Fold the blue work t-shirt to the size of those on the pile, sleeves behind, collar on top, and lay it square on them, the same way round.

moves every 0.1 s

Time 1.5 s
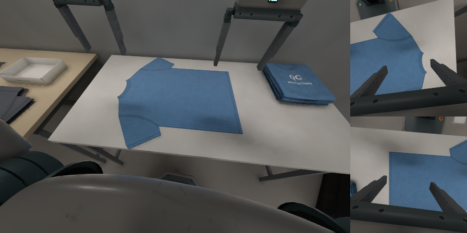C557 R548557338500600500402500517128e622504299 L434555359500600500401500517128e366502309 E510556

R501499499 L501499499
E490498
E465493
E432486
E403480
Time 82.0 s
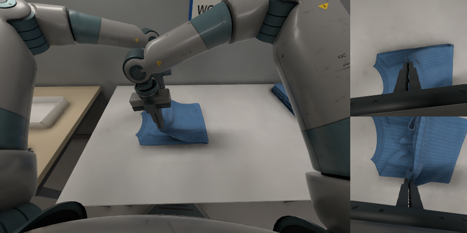C549 R481604325514599500599486503004e551507329 L480604378513599501599487503004e403516331 E503549

R473530498501500494500 L473530498500500493500
R475530498501500495500 L476529498500500494500e470523494
R478529498501499495500 L478529498500500494500e475522495
R480528498501499496500 L480528498500500495500
R482526499501500496500 L482526498500500496500
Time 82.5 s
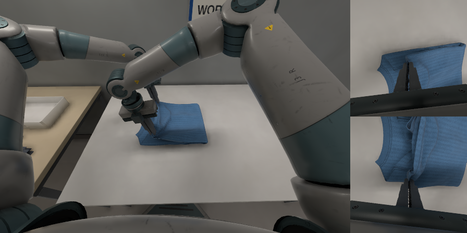C549 R472616325522598501598478503004e535515329 L470616378522598500598478503004e391524329 E503549

R487519499500500497500 L487518498
hold
L498503499501500499500
hold
L501499499
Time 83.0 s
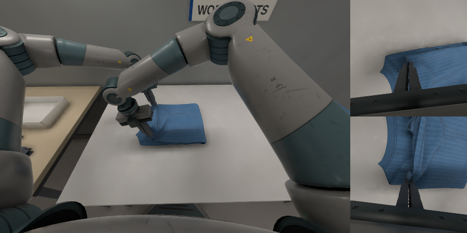C549 R468621325524597500597476503004e529519329 L467621377524597501597476503004e387528328 E503549

L500499499500500500500
hold
L501499499
hold
hold
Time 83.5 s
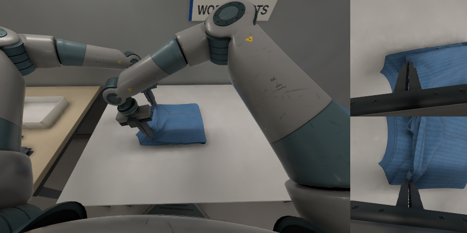C549 R468621325524597501597476503004e529519329 L467621377524597501597476503004e387528328 E503549

hold
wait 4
R497503498500500498500 L496503499500500498500
R492507498500500496500 L492507499500500496500
R489511497501500495500 L488511499500500494500
R487512497501500494500 L487512499500500494500
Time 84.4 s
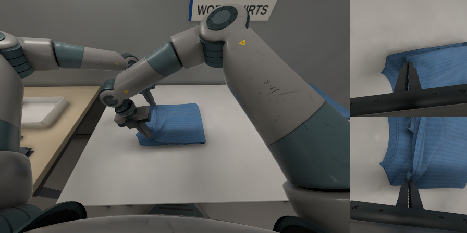C549 R466623325527596500596473503004e524521328 L465623378527596501596473503004e384530326 E503549

R489512497501500495500 L489511499500500494500
R491511498500500496500e481519498 L491510500
R492510498500500497500e486522500 L492510500501500496500
R493510498500500497500e489524501 L493510500501500497500
R495507498
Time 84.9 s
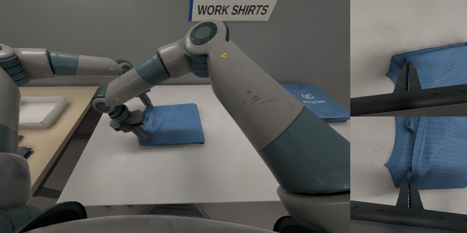C549 R462627324533594501594467503004e517528327 L461627378533594501594467503004e378535324 E503549

R497503498 L497503499
hold
hold
hold
hold
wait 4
